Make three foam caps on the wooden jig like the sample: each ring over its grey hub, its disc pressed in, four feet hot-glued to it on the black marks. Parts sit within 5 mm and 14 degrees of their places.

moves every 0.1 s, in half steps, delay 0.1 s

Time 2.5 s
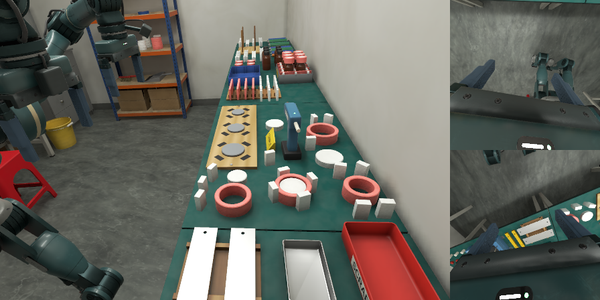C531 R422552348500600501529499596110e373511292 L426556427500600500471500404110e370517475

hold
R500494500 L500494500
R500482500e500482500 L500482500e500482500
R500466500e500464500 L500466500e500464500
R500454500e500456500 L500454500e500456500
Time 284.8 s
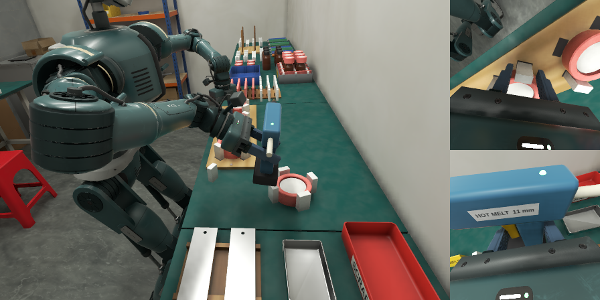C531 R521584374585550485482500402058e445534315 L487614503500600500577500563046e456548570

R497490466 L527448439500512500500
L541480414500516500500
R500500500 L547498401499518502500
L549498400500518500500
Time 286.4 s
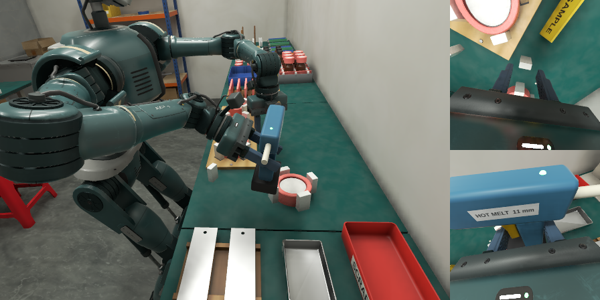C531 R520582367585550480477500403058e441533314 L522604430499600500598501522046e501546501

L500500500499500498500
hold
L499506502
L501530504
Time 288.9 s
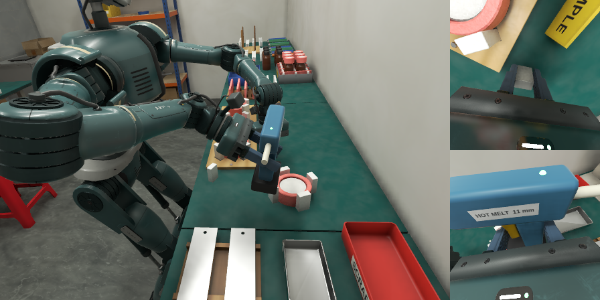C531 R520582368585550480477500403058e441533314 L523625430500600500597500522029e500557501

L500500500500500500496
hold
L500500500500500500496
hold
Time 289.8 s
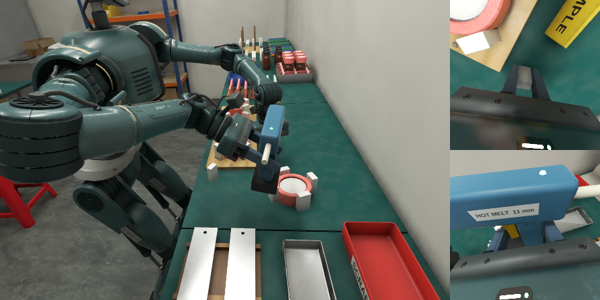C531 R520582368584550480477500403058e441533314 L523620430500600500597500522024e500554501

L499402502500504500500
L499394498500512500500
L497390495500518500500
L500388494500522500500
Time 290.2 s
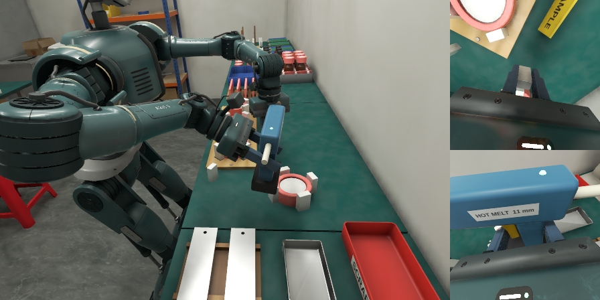C531 R520582368585550480477500403058e441533314 L523599430500600500599500516024e501542502

R500500506 L500392494500526500500
R503506534500492500500 L498396493500526500500
R506514560500484500500 L499404489500522500500
R508516569500482500500 L497428474500516500500
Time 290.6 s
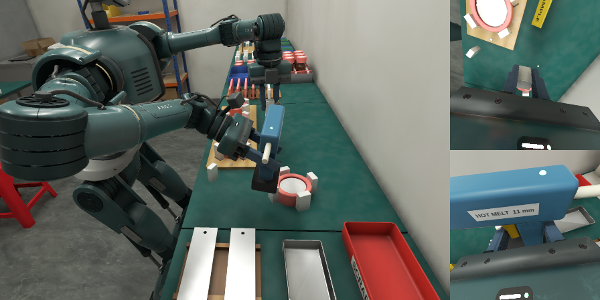C531 R521584373585550484481500402058e447533316 L523575428500600500600500498024e500531499

R506514560500484500500 L497456460500512500500
R502506536 L496478455
L496494463
L498500479
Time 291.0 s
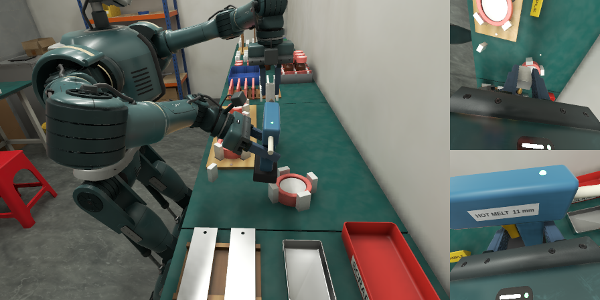C531 R522586383586550491490500400057e453534320 L522566420500600500600500490024e499527489

hold
hold
hold
hold
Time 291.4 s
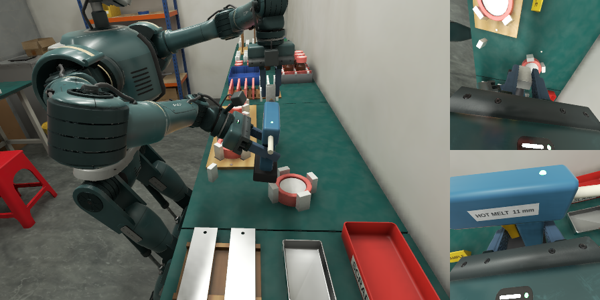C531 R522586383586550491490500400058e453534320 L522566418500600500600500491024e499527488

R500498500500500500490
hold
hold
R498498501500500500490
R498498499500500500490
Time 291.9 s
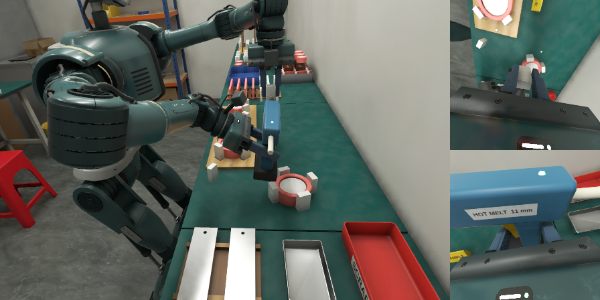C531 R522586383586550491490500400052e453534320 L522566418500600500600500491024e499527488

R500498500500500500490
hold
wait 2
R498498501500500500508
hold
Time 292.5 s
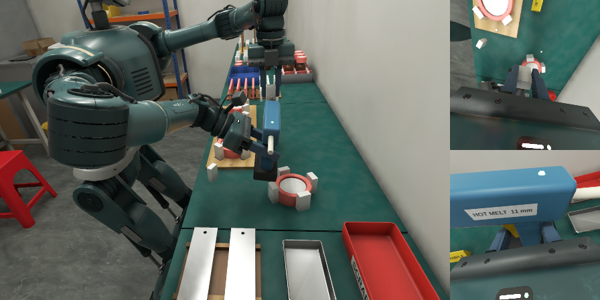C531 R522586383586550491490500401051e453534320 L522566418500600500600500491024e499527488

hold
R500498500502500499508
hold
R500498500500500500508
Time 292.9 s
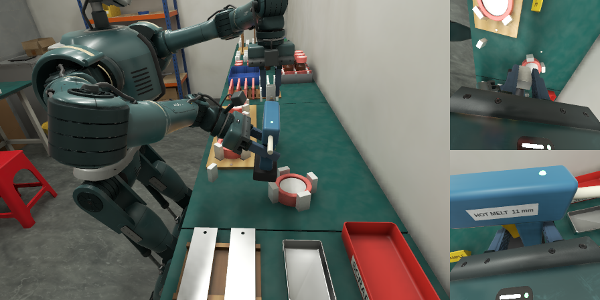C531 R522586383586550492490500401054e453534320 L522566418500600500600500491024e499527488

hold
R498498499500500500508
hold
R500498500500500500508
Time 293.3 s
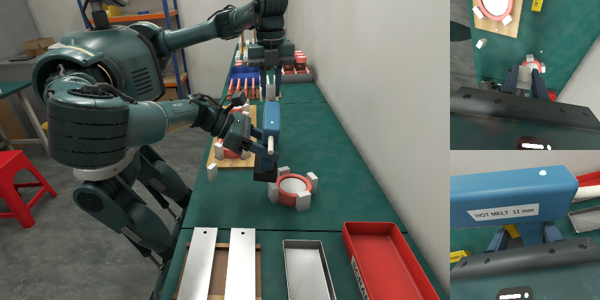C531 R522586383586550491490500400056e453534320 L522566418500600500600500491024e499527488

R499498502
R499496502500500500508
L500500515
L500502544500496500500
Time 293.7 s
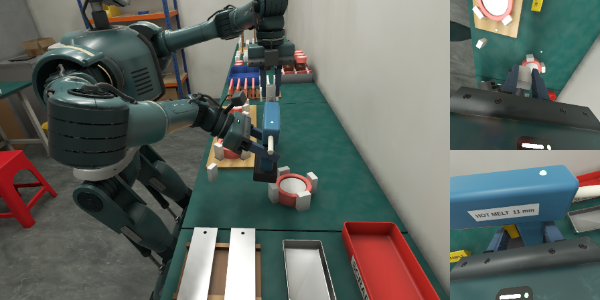C531 R522586383586550491490500401057e453534320 L522566418500600500600500490024e499527490

L495510571500482500500
L482524593500458500500
L471534604499438502500
L464542606499428502500
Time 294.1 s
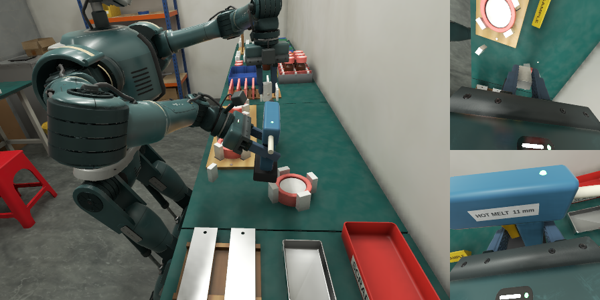C531 R522586383586550491490500400057e453534320 L520570435501600499599499513024e499530510

L461544603501426502500
L459544603501424502500
L460544605499422502500
L460544605499422502500
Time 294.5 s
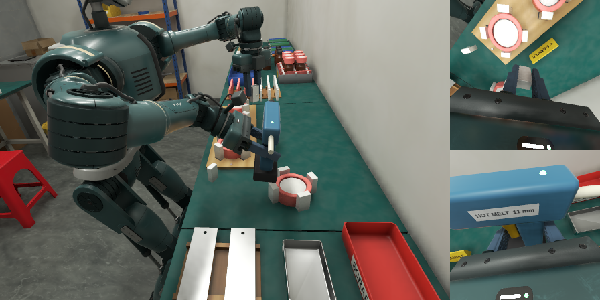C531 R522586383586550491490500400057e453534320 L511579459501600500576499565024e492536535

L462544606499424502500
L460544605499424502500
L460544605501424502500
L460544605499422502500
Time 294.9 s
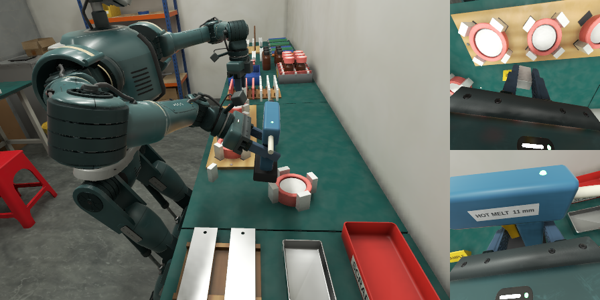C531 R522586383586550491490500400057e453534320 L502589482501600500527500596024e477541556

L462544606499422502500
L462544606499424502500
L463546604499426502500
L465548596502432501500
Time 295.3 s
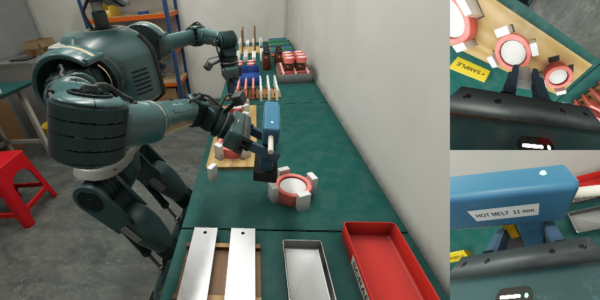C531 R522586383586550491490500400057e453534320 L493599505501600499468501595024e451544572

L473556575502446501500
L483570547500466500500
L494568523500484500500
L498550508
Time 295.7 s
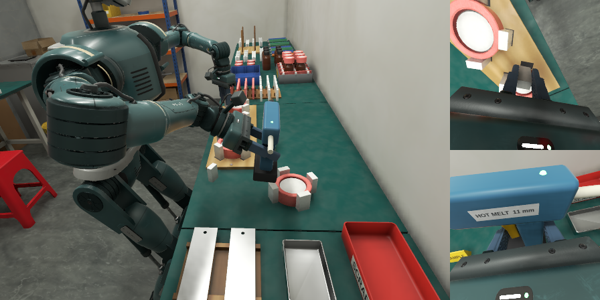C531 R522586383586550491490500401057e453534320 L488613519500600500437501578024e439544576

L499536502
L500528500
L500522500
hold
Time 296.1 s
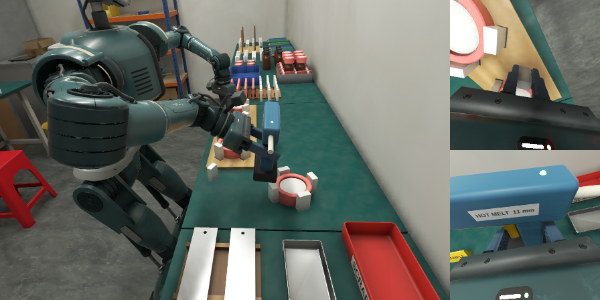C531 R522586383586550491490500401057e453534320 L488621520500600500437500578024e441546575

L500502500
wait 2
L500500500
L502498501
L505498504
L508498508
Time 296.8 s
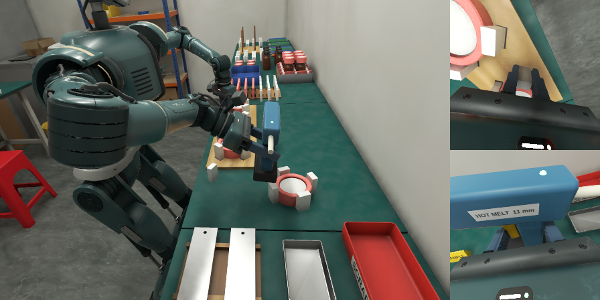C531 R522586383586550491490500400057e453534320 L488621520500600500437500578024e441546575

L508500508
L507500506
hold
hold
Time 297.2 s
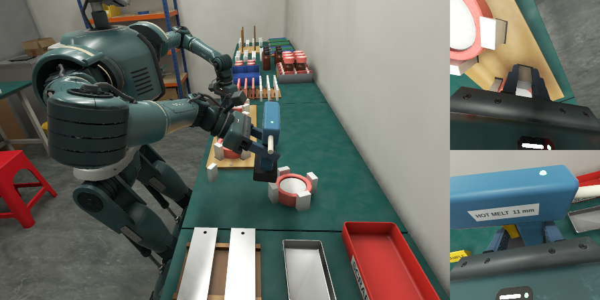C531 R522586383586550491490500401057e453534320 L490621521500600500437500578024e441546575

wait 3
L500500500500500500522
hold
hold
L500500500
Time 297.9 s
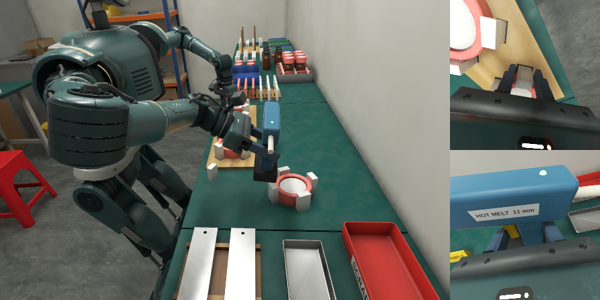C531 R522586383586550491490500401057e453534320 L490621521500600500437500578045e441546575

hold
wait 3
R495490467500508500500 L500468500
R493482438500516500500 L499436496
R491480429501518498500e447492473 L495424474500510500500
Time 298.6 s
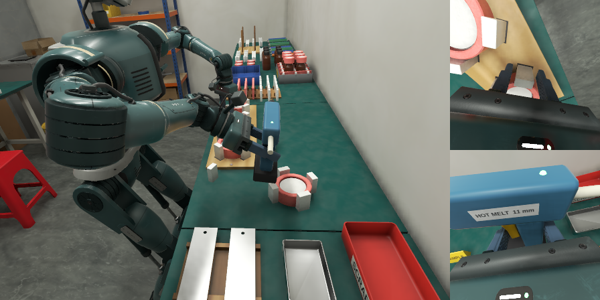C531 R522585378586550488486500401057e448534317 L490617521500600500437500578046e440544576

R492482440500516500500e457496482 L492432446500520500500
R497488466e472498488 L493458413500530500500
Re491500495 L492486388500538500500e611508460
L491498377500542500500e625506440
